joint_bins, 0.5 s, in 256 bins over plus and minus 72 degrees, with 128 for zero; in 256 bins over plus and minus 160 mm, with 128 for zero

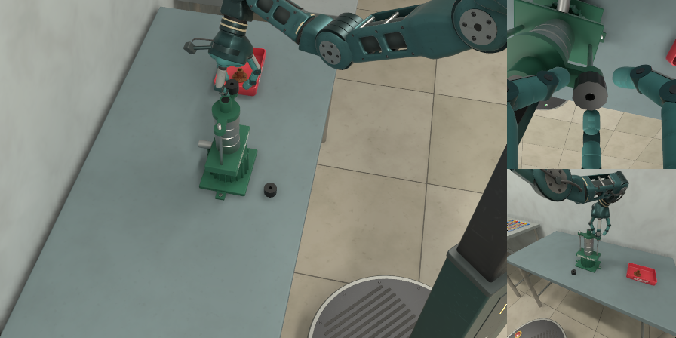R joints -13 44 52 40 -105 83, 562 181 254, 1 -1 -100, 47 -88 1, 47, tips 0 -32 152, 27 16 153, -28 16 152. Torso joints 833. Base. Camera -369 773 1363, 50 -35 -79, -57 -82 0

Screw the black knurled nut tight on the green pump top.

129 123 138 131 135 145 23 128 137 127 119 122 125 138 122 126 128 128 128 128
